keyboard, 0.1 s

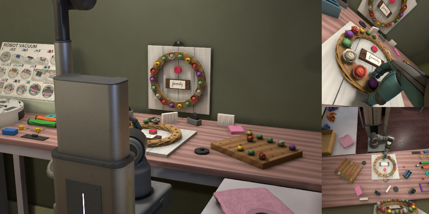R -126 554 1681, 0 100 0, 79 0 62, 50, tips 13 8 104, 20 70 106, 5 72 105. Base. Camera 1381, 0 25 97, 100 0 0

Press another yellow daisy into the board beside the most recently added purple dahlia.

> r9 x1
